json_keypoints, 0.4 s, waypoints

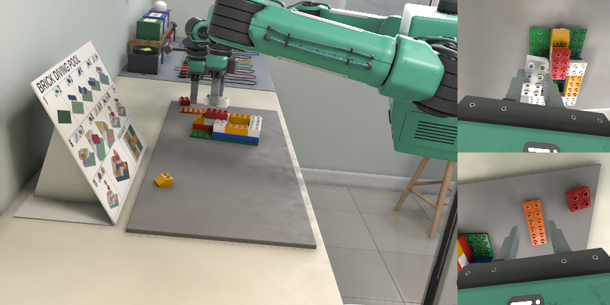R 711 -262 60, 0 1 -100, 31 -95 -1, 46. L 586 -64 128, -1 0 -100, 0 -100 0, 30. Base. Camera 239 1287 523, 20 -91 -37, -96 -25 10
{"right": {"points": [711.3, -262.5, 179.6, 700.8, -230.1, 59.8, 721.2, -293.4, 59.4]}, "left": {"points": [586.4, -64.8, 247.6, 585.6, -89.5, 127.5, 585.9, -39.1, 127.7]}, "base": [0.0, 0.0, 0.000]}

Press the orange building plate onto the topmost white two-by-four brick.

{"right": {"points": [713.6, -264.4, 176.9, 703.3, -232.7, 56.9, 724.0, -295.9, 56.9]}, "left": {"points": [593.6, -117.7, 223.9, 595.5, -127.6, 103.9, 592.4, -107.0, 104.0]}, "base": [0.1, 0.0, 0.000]}
